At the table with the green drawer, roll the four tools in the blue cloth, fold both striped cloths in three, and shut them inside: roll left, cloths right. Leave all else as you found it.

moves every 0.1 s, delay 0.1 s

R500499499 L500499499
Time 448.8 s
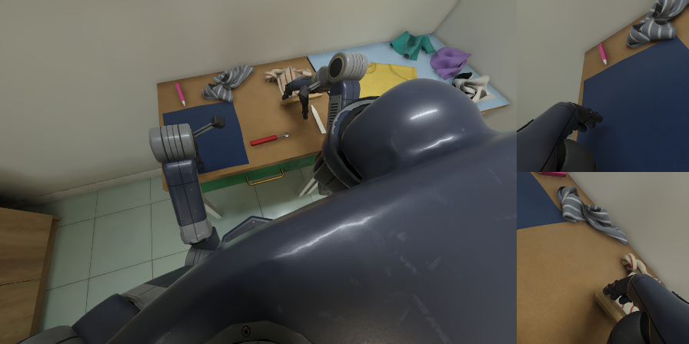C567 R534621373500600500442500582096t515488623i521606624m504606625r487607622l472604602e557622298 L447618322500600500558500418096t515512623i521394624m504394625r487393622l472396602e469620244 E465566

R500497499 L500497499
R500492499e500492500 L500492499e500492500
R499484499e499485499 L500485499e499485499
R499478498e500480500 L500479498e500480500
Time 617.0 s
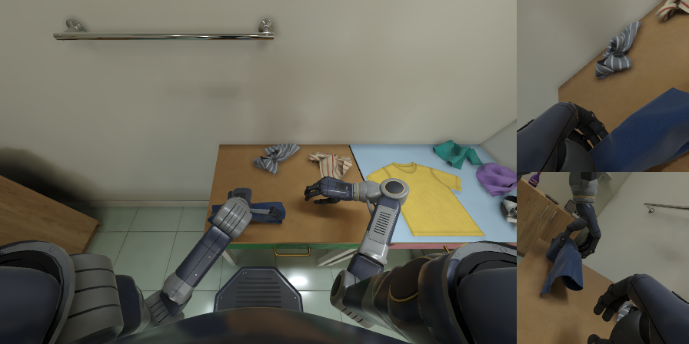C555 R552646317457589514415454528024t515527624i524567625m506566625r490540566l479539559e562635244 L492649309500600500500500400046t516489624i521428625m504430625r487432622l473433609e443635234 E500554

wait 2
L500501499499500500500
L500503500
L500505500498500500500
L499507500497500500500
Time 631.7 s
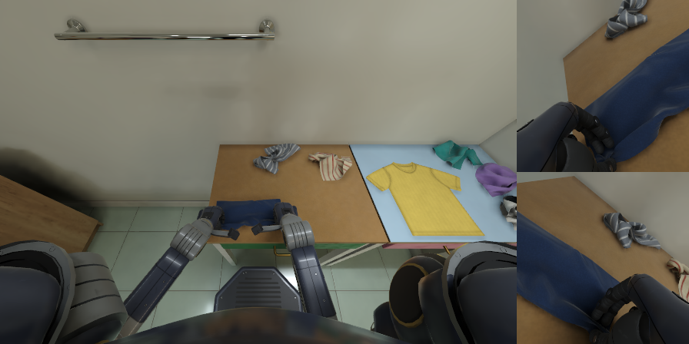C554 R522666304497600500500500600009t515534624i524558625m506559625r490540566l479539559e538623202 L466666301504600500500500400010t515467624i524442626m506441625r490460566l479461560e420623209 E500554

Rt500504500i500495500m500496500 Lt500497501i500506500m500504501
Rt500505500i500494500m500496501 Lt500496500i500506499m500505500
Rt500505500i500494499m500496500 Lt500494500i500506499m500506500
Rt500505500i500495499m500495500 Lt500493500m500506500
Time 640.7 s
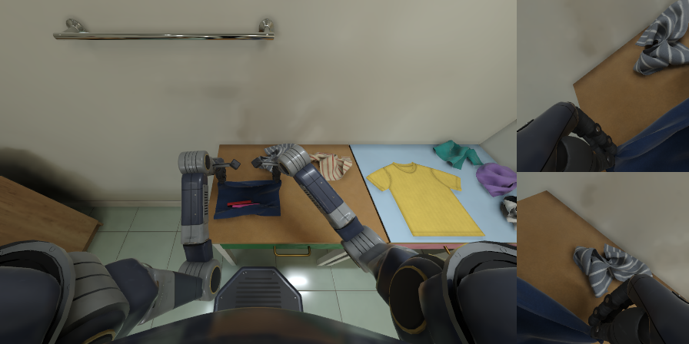C555 R522650343497599488500512599000t515539626i525549625m507551627r490543556l478542551e574626270 L466649341504599488500488401000t515461626i524452625m507450627r490457556l478458551e465633253 E500554

R500509511498500501500 L500509512
R500510511497500500500 L499509511498500501500
R500510511498499500500 L500510510497500501500
R500511510498499500500 L501512510498500500500
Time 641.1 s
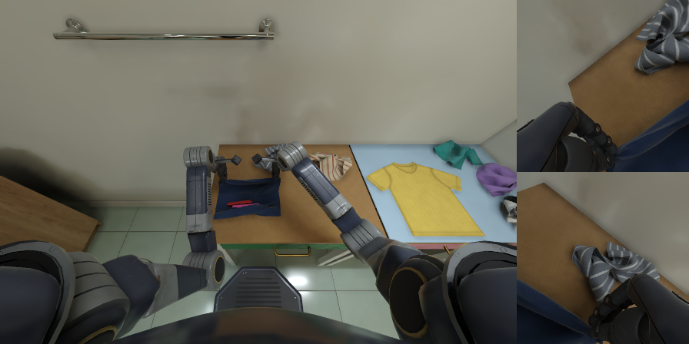C555 R522654348497599483500517599000t515539626i525549625m507551627r490543556l478542551e574624274 L466654346503599483500483401000t515461626i524452625m507450627r490457556l478458551e467631258 E500554

R500512508498500500500 L499513508499500500500
R500513507 L499513507499500500500
R500513506499500500500 L500513506498500500500
R500510504 L500510504
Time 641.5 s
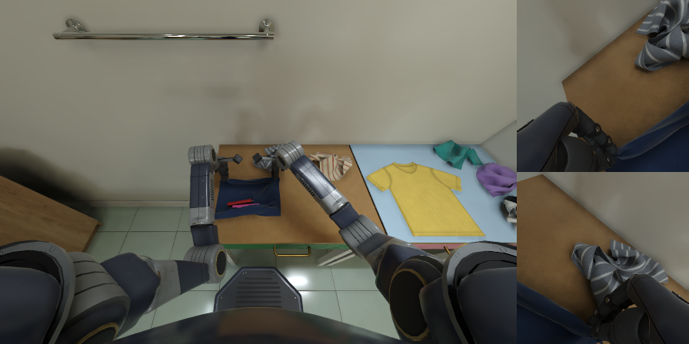C555 R522660352497598481499519598000t515539626i525549625m507551627r490543556l478542551e573623276 L466660350503598480499480402000t515461626i524452625m507450627r490457556l478458551e468630262 E500554

R500506503499500500500 L500506503
L500502501
R500500499
hold
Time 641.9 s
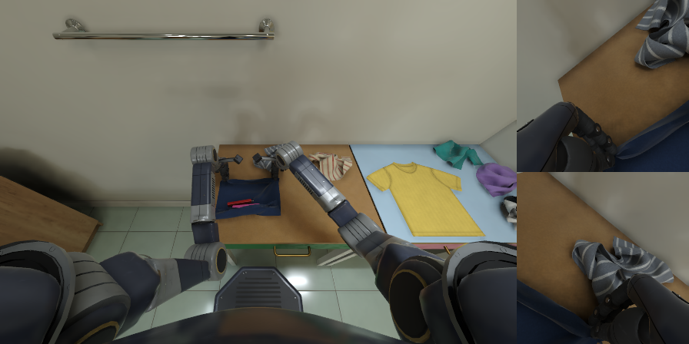C555 R522663353497598479499521598000t515539626i525549625m507551627r490543556l478542551e572623278 L466662351503598479499479402000t515461626i524452625m507450627r490457556l478458551e468630263 E500554

hold
L500500499
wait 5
Rt501513496i498496499m499495497r500500501 Lt501489496i499503499m499505497r500500501l500500501
R500500500t500503498i499504500m500502498r500499504l501499503 L500500500t501498498i500495500m500497498r500501504l500500503
